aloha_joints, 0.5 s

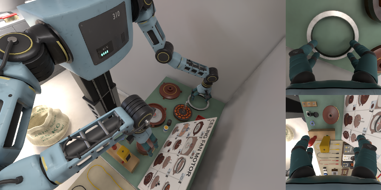R joints 69 57 -89 130 71 -85 77, 342 -165 1071, -1 0 -100, 100 -5 -1, 112, tips 19 -66 131, 19 66 131, -19 66 131, -19 -66 131. L joints 23 8 17 51 0 -75 9, 473 378 826, 0 0 -100, -88 -47 0, 78, tips 19 47 131, 19 -46 131, -19 -46 131, -19 47 131. Torso joints 903. Base. Camera 456 -296 1583, -35 50 -79, 83 56 -2
[0.400, 0.143, 0.298, 0.888, 0.008, -1.309, 0.156, 0.70, 0.019, 0.047, 0.131, 0.019, -0.046, 0.131, -0.019, -0.046, 0.131, -0.019, 0.047, 0.131, 1.207, 0.989, -1.556, 2.270, 1.239, -1.478, 1.346, 1.00, 0.019, -0.066, 0.131, 0.019, 0.066, 0.131, -0.019, 0.066, 0.131, -0.019, -0.066, 0.131, 0.903, 0.000, 0.000, 0.000]

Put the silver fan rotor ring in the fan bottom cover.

[0.458, 0.151, 0.289, 0.739, -0.003, -1.213, 0.170, 0.70, 0.019, 0.047, 0.131, 0.019, -0.047, 0.131, -0.019, -0.047, 0.131, -0.019, 0.047, 0.131, 1.207, 0.987, -1.556, 2.268, 1.240, -1.479, 1.345, 1.00, 0.019, -0.066, 0.131, 0.019, 0.066, 0.131, -0.019, 0.066, 0.131, -0.019, -0.066, 0.131, 0.903, 0.000, 0.000, 0.000]
